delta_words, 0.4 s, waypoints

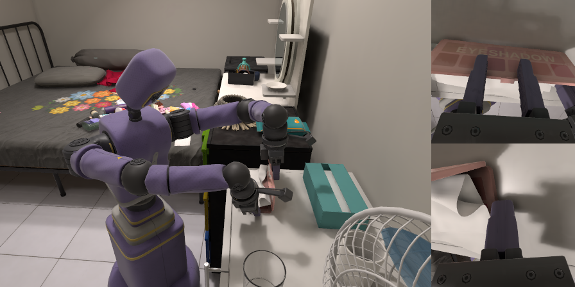R 109 531 538, 36 89 28, -10 34 -93, 0. L 173 471 636, 11 99 -1, -8 0 -100, 30. Camera 548, 0 51 86, 100 0 0

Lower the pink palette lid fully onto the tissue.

R down 5 tipaway 0 L left 41 down 14 away 3 tipaway 0
